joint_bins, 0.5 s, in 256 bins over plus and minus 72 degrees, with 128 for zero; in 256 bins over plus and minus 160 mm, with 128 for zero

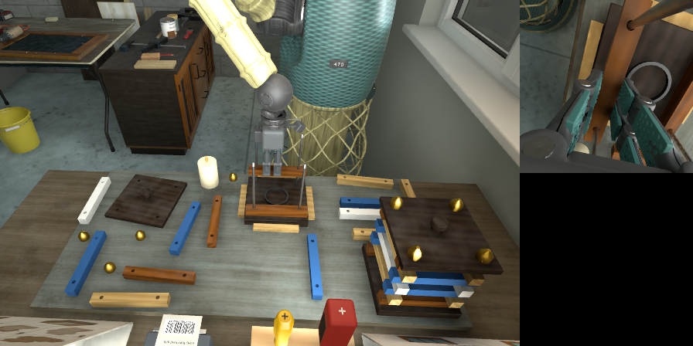R joints 137 32 27 128 -71 -43 -28, 574 -189 923, -1 0 -100, 100 6 -1, 21. Torso joints 643. Base. Camera 1261 -150 1514, -74 -8 -67, -11 99 0

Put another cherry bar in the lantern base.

123 125 126 127 123 133 132 82 126 128 128 128
